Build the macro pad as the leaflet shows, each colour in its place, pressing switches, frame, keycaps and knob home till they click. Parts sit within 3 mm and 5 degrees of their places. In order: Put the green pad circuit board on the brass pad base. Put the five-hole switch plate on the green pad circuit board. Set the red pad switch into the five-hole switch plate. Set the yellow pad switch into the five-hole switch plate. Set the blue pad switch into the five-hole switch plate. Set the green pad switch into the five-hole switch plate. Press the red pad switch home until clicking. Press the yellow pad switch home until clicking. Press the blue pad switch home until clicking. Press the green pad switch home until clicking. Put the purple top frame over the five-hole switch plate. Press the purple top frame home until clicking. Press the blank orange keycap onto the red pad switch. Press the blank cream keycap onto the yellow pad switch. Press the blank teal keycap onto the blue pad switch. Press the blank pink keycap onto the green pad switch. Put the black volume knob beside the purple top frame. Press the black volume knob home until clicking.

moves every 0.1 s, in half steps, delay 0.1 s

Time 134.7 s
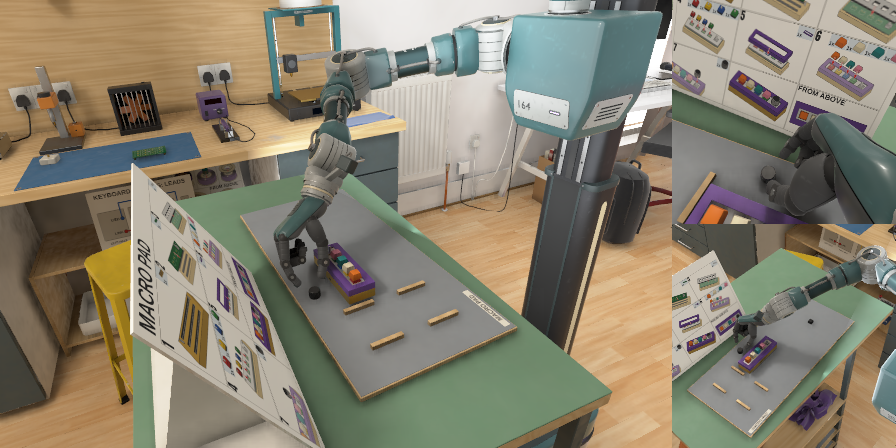C529 R483617407521589459411500455018t516524624i515570626m507543574r490540566l479539559e504553517

R509522487
R506512495
hold
Rt499499501
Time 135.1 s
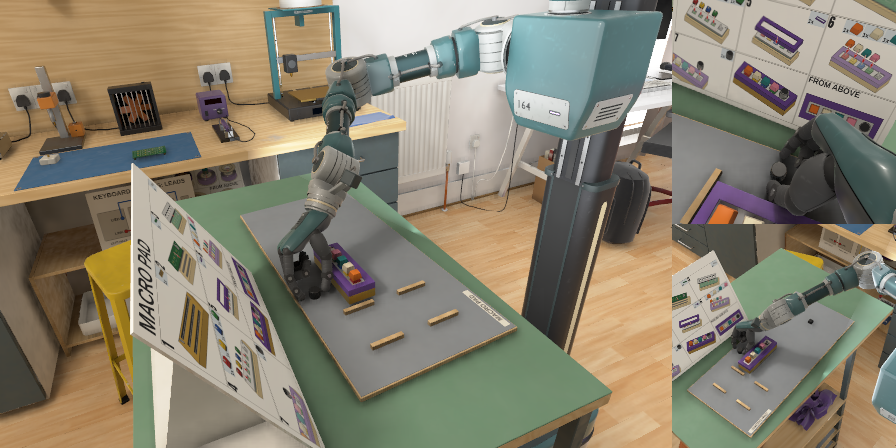C529 R484621405521589459411500455017t516524624i515570626m507543574r490540566l479539559e505555516

Rt499501501i500497500
Rt499504500i500495500
Rt499505500i500495500
Rt499506500i500494500
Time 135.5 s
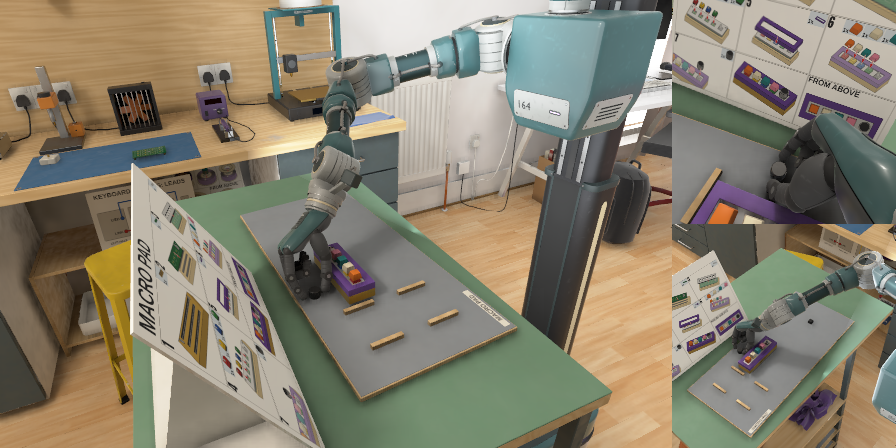C529 R484620405521589459411500455013t516526625i515566626m507543574r490540566l479539559e505555516

Ri500494500
Rt499506500i500494500
Rt499507499i501494500
Rt499505499i500497499
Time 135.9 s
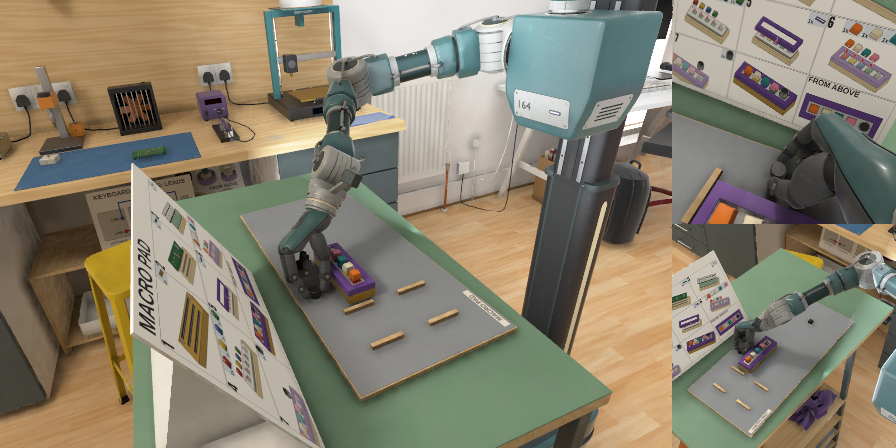C529 R484620405521589459411500455008t516529626i515561626m507544574r490540566l479539559e505555516

R501502497t500510497i501492497m500500499r500501499l500501499
Rt500514495i502488495m500500497r500500497l500500497
Rt500516495i502487495
Rm500500497r500500497l501500497
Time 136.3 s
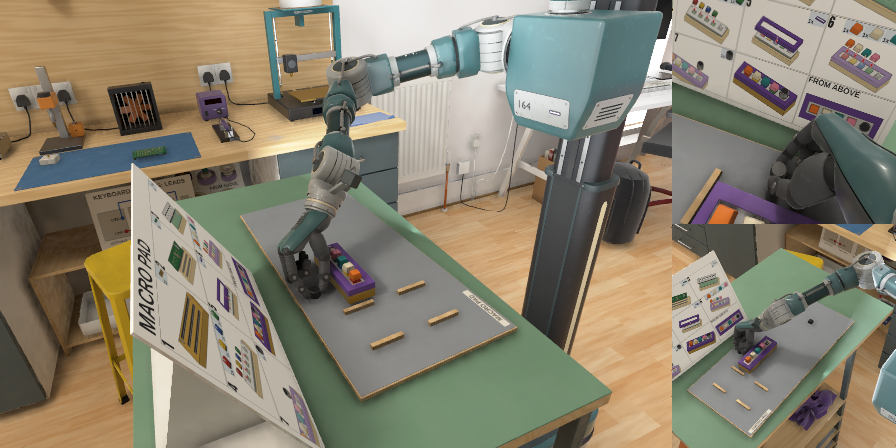C529 R484621405521589459411500455006t516530624i516559625m507544571r491540563l479539557e505555516

Ri502488496m500500497r500500497
Rm500500497l501501498
Rt501515496m500500497r500500497l500500498
R502496499
R502480499m500500497r499501497l500500498
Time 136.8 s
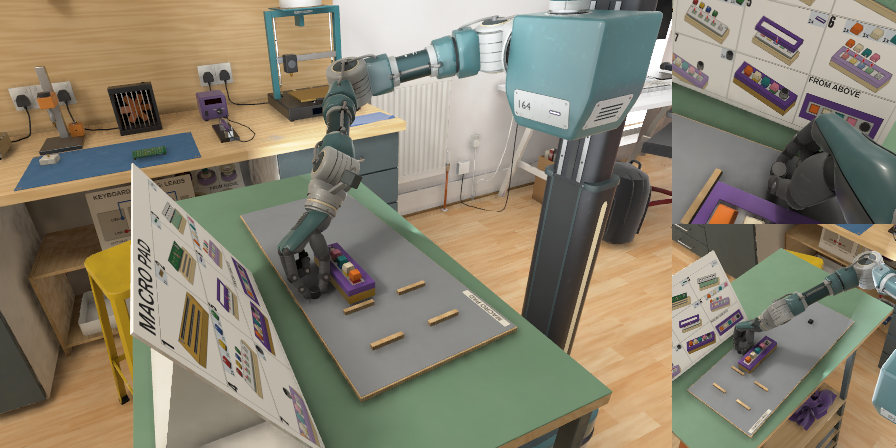C529 R484621405521589459411500455006t516530625i516559625m507544567r491540560l479540554e505555516

R503460501t501512497i502489497m500500497l500501498
R507438514t501508498i501493498m500500497e494462520
R511430532t501506498i501493498m500501499r500502500l500501499e495454536
R517446558t501507498l500501500e500464560
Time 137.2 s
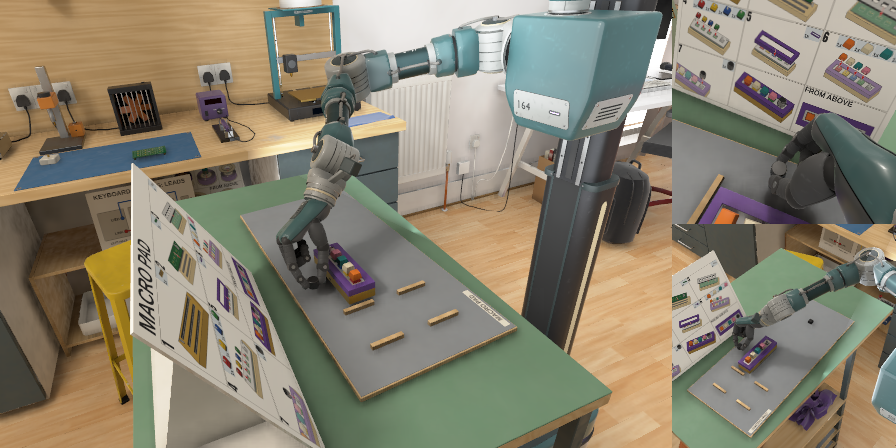C529 R484611407521589459411500455006t515531624i516560626m507544564r490541557l479540552e504548520

R520474579m500500501e507478579
R522494587t501509498i501491497e513494582
R520502579t501510498i501490497m499500500r500501499
R517510563t501512497i502489496m500501499l500500499
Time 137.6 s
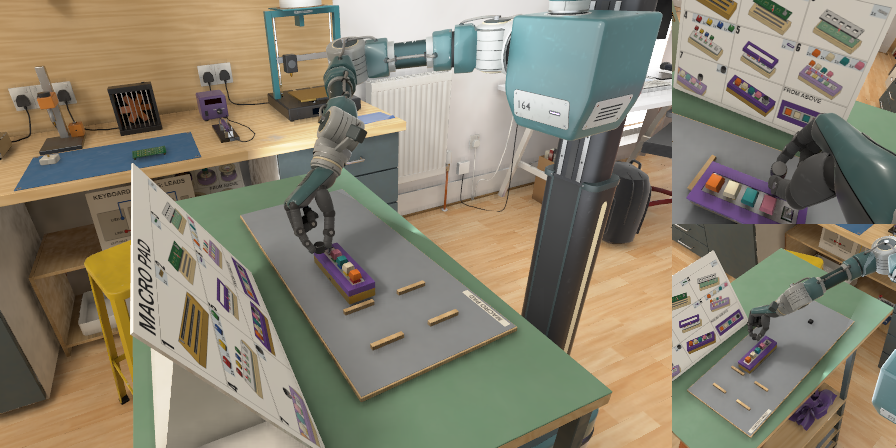C529 R487606423520589459411499455006t515530624i516560626m507544565r490542558l478541552e506546538

R512510543t501510497i501490497
R509506522t501507498i501494498
Rm500499501r500499501l501500501
hold
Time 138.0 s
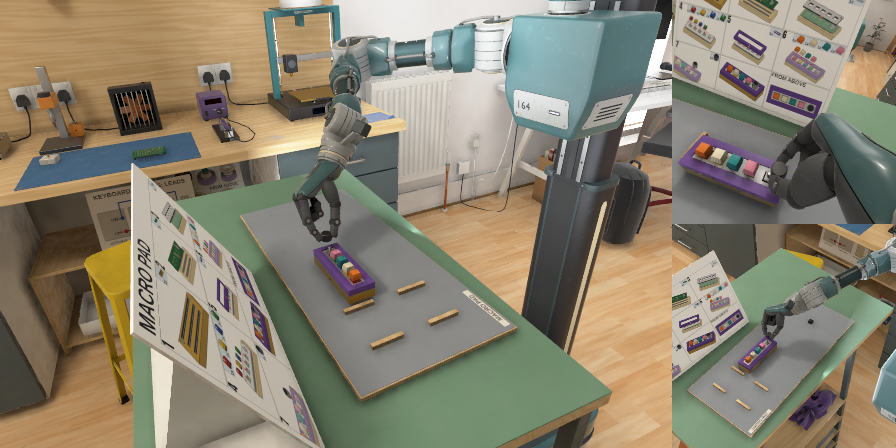C529 R489608431521589459411500455007t515531624i516560626m507545564r490543557l478541551e508546543

Ri501493498m499499502
hold
hold
R502498499
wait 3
R508502489502500504500
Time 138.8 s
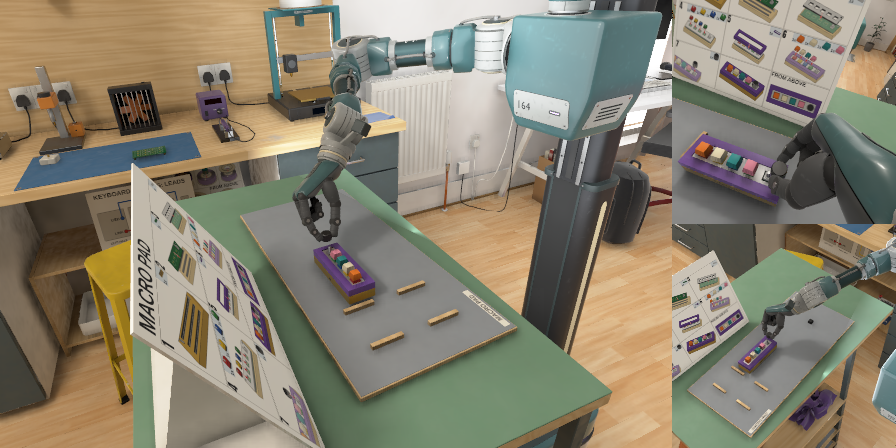C529 R489607431521589459411500455006t515531624i516560625m506544566r490542558l479541552e508546543

R513504480503500505500
R514506482
R507506492
R502506499
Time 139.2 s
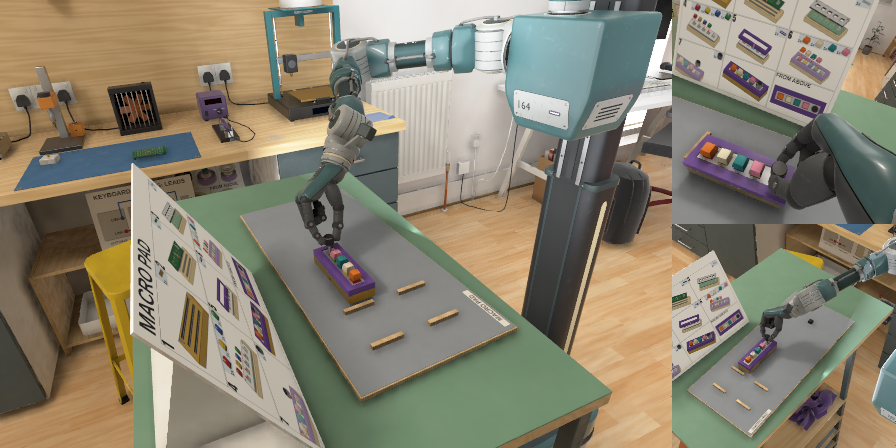C529 R491609428519590460411499455006t516531624i516560625m506544566r490542558l479541552e507548540

R502506499
R502506499
R504506498
R503508501
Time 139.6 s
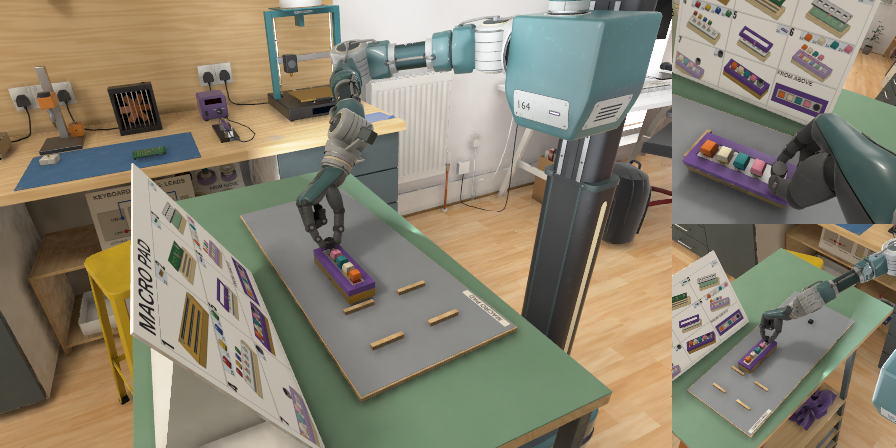C529 R490610428519590460411498455006t516531624i516560625m506544566r490542558l479541552e507549540

R503508501t502506499r500500501l500500501
R502508499
R502508499501500502500
hold
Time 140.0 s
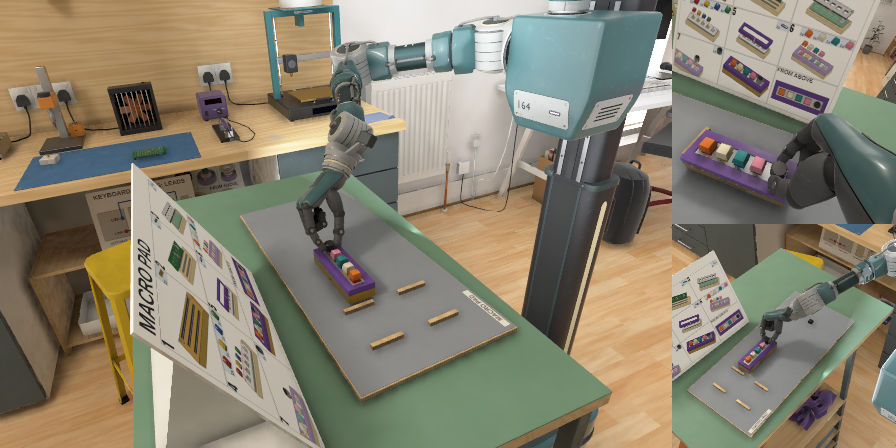C529 R490612429519590460411498455007t517530625i516560625m506544566r490542559l478541553e507550540

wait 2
Rt500503499i500497499
R504498498t500499500i500499500
Ri500501500
Rt500499500i500502500
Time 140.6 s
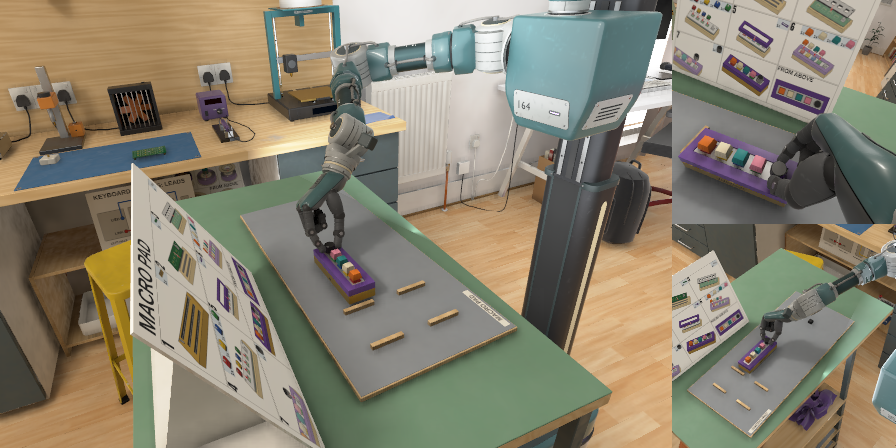C529 R490612429518590460411498455008t517529625i515561626m506544566r490542559l478541553e507550540

R504498498t500498500i500502500
R504494498t500497500i499503500
R502484499t500497500i500505500m500500502r500500502l500499502e499488503
R503476501t498505500i500496500m500499508r500498507l500498507e499482503
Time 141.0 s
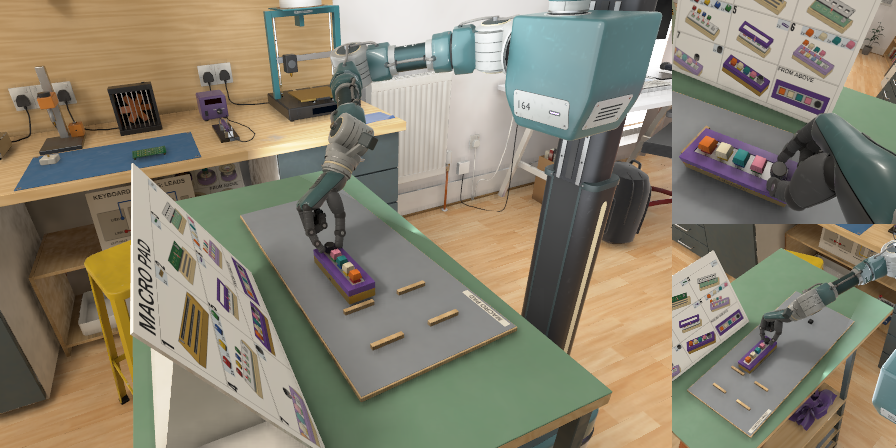C529 R491612428518590460411498455012t516527625i515564626m506544566r490542559l478541553e507549540

R504478500498500496500t499507500e500486504
R505488502497500495500t499507500i500494500e501490506
R503496501498500496500t500506500i501496500
Rt500505499i501495499l501500499
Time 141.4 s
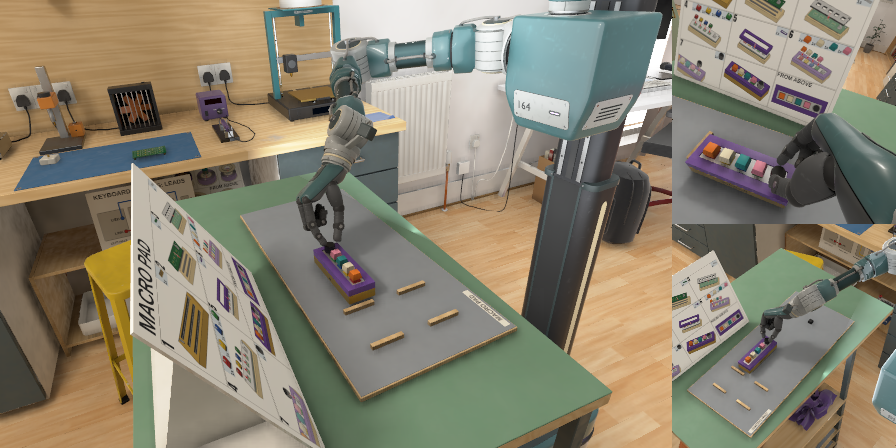C529 R491608429520589459411500455003t515533625i516559626m506543574r490540566l478539560e507546541

Rt500503500i500498500l501500500
R504498498t500504499i500496499
Rt500507498i501493498m500500498r500500498l500500498
Rt500504500i501496500m500501501r500500501l499500500
